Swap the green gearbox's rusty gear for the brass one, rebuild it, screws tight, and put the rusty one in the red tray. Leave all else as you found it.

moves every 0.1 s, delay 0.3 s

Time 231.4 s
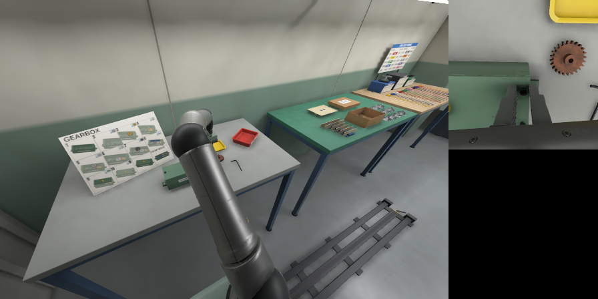C538 R481645417500600500584500554016e484560330

R500500500500441500500
R500500500500442500500
R500500500500442500500
R500500500500441500500
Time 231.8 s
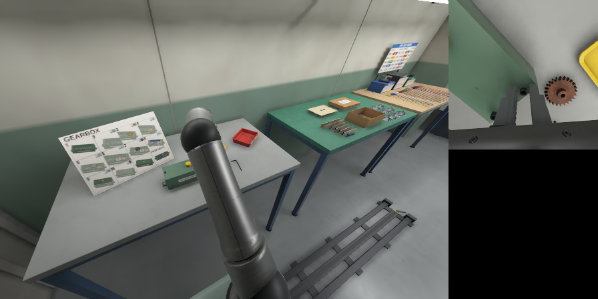C538 R481645417500600500507500600016e490558331

R500500500500441500500
R500500500500442500500
R500500500500442500500
R500500500500442500500
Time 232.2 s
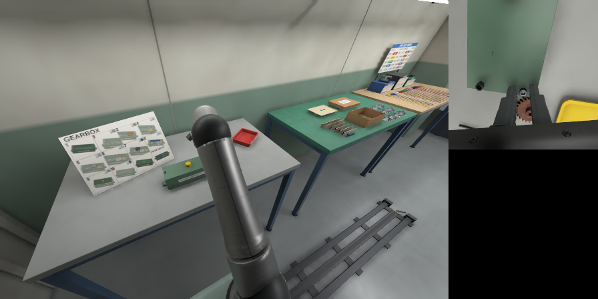C538 R481645417500600500426500567016e496556333

R500500500500442500500
R500500500500442500500
R500500500500441500500
R500500500500441500500
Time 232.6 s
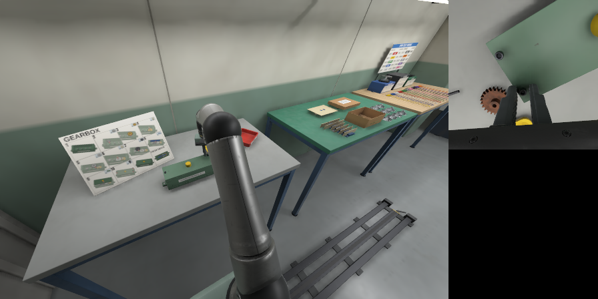C538 R481645417500600500401500485016e502555334

R500500500500442500500
R500500500500442500500
R500500500500441500500
R501500500500442500500
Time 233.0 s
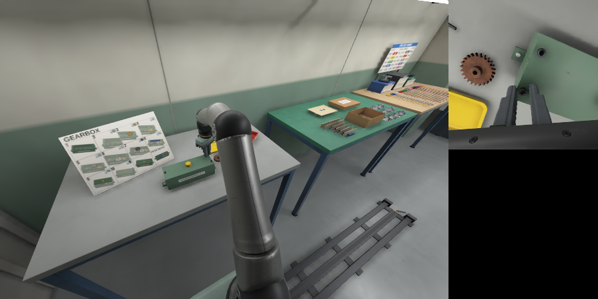C538 R481645417500600500450500413016e509555336

R501500500500442500500
R500500500500441500500
R500501500500441500500
R500501500500442500500
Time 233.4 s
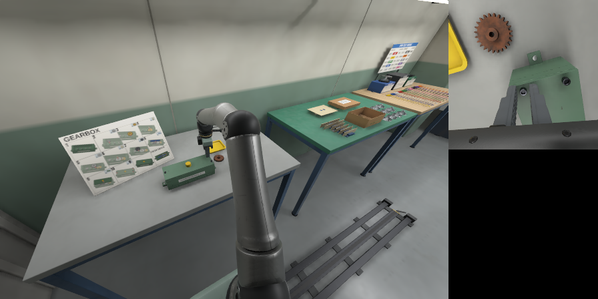C538 R481645417500600500536500407016e515556338

R500500500500442500500
R500499500500449500500
R500500500500471500500
hold
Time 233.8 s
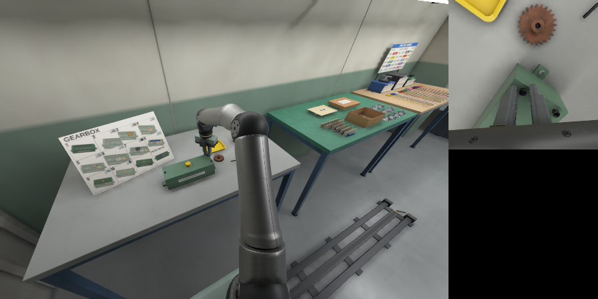C538 R481645417500600500596500471016e521558341

hold
hold
R500500500500500500484
hold
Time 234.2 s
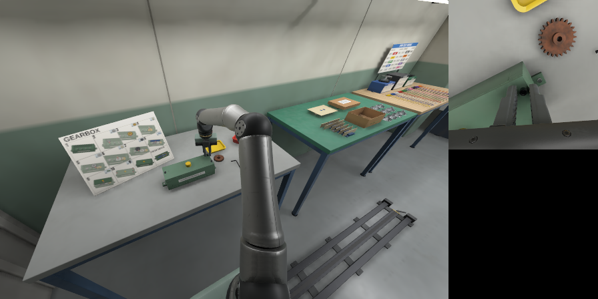C538 R481645417500600500600500507016e524559342

hold
hold
R500500500500508500500
R500500500500530500500
R500500500500549500500
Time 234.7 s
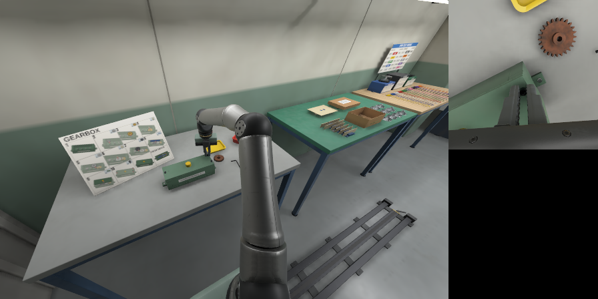C538 R481645417500600500600500507009e524559342

R500500500500557500500
R500500500500558500500
R500500500500558500500
R500500500500559499500
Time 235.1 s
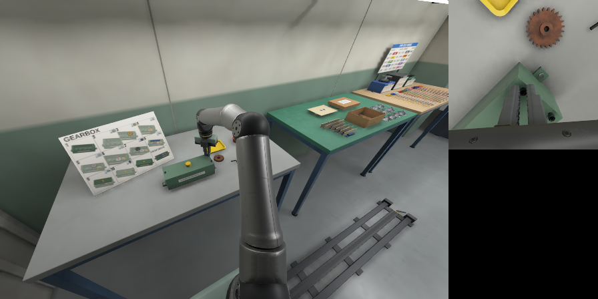C538 R481645417500600500594500466009e521558341

R500500500500559499500
R500500500500558500500
R500500500500558500500
R500500500500559500500
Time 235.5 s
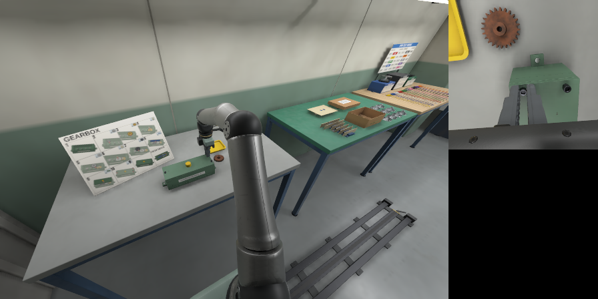C538 R481645417500600500532500405009e515556339

R500500500500559500500
R500500500500558500500
R500500500499558500500
R500500500499558500500
